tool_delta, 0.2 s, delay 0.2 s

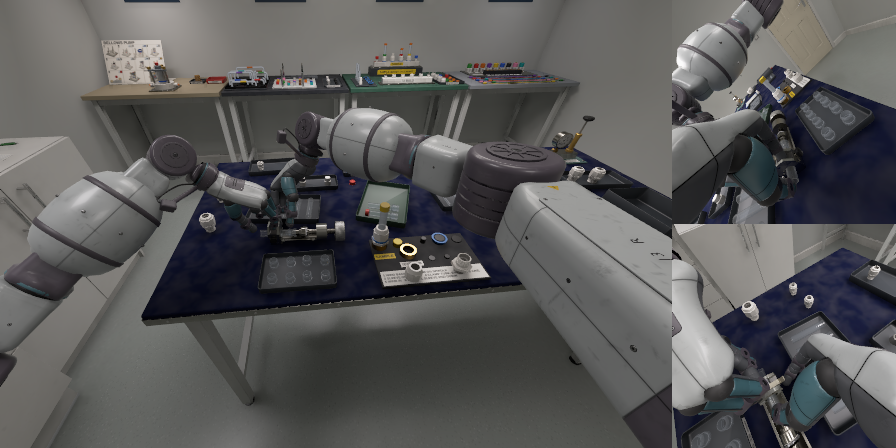R -144 458 561, -1 74 -67, -65 50 57, 19, tips 21 30 153, 22 86 155, 9 54 93. L -196 446 524, 11 97 20, -99 13 -6, 17, tips 21 -32 153, 23 -84 154, 9 -55 93. Base. Head -1 40. Camera 506, 0 64 77, 100 0 0

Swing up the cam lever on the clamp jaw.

R505491499500500500500t500500500i500500500m500500500 L501505523495502501499t500501500i500501501m500500500 B500500500 E499500
